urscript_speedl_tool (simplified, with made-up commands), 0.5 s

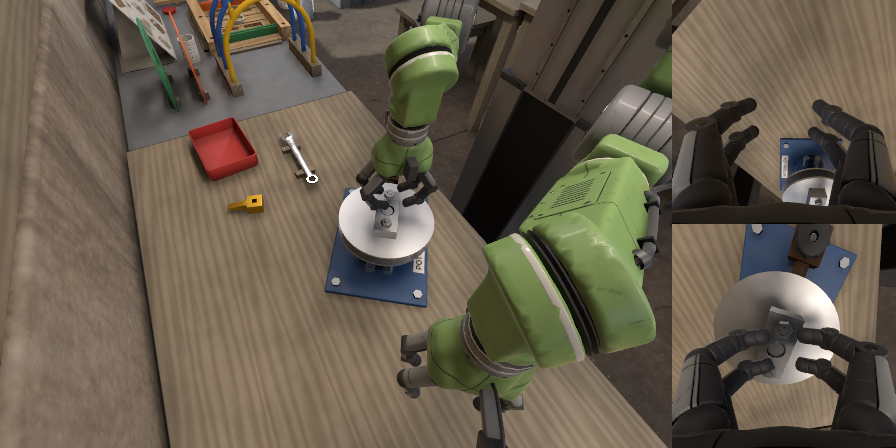R 102 470 404, 0 100 0, 99 0 17, 25, tips 18 -20 130, 18 21 131, -18 20 130, -18 -20 130. L 134 441 91, 0 100 0, -98 0 17, 62, tips 18 39 147, 18 -39 146, -18 -39 146, -18 39 146. Base. Camera 1416, 0 80 60, 100 0 0

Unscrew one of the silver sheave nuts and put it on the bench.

right: speedl(in_tool([0.018, -0.030, 0.000, 0.00, 0.01, 2.10]), a=5)
right: rq_move(204)
right: set_thumb([0.000, 0.000, 0.000])
right: set_index([0.000, 0.000, 0.000])
right: set_middle([0.000, 0.000, 0.000])
right: set_ring([0.000, 0.000, 0.000])
left: speedl(in_tool([0.000, 0.000, 0.000, 0.00, 0.00, 0.00]), a=5)
left: rq_move(130)
left: set_thumb([0.000, 0.000, 0.000])
left: set_index([0.000, 0.000, 0.000])
left: set_middle([0.000, 0.000, 0.000])
left: set_ring([0.000, 0.000, 0.000])
set_base([0.000, 0.000, 0.000])
